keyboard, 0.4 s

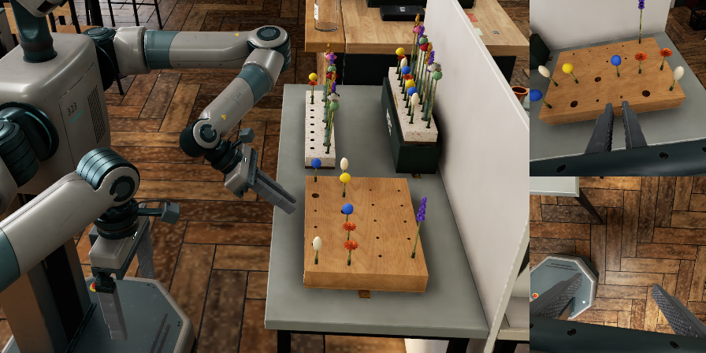R -231 739 670, 0 100 0, -17 0 -99, 128. L 46 821 1033, 74 67 -4, -6 1 -100, 17. Base. Camera 926, -1 58 81, 100 1 0

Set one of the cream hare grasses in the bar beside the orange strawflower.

L> d9 f4 s91
